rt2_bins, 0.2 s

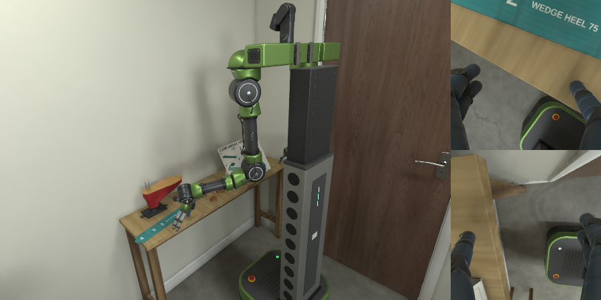R 342 -492 23, 12 -10 -99, -99 -10 -11, 126, tips 0 -75 146, 12 74 147, -12 74 147. L 323 476 30, 27 23 -94, 48 -87 -7, 112, tips 0 65 146, 12 -64 147, -12 -64 147. Base. Camera -667 959 830, 72 -59 -36, -65 -76 -6

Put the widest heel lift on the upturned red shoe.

0 128 128 128 128 128 128 0 128 128 128 128 128 128 128 128 128 138 115 139 133 124 116 65 128 122 128 128 134 128 128 134 128 128 128 128
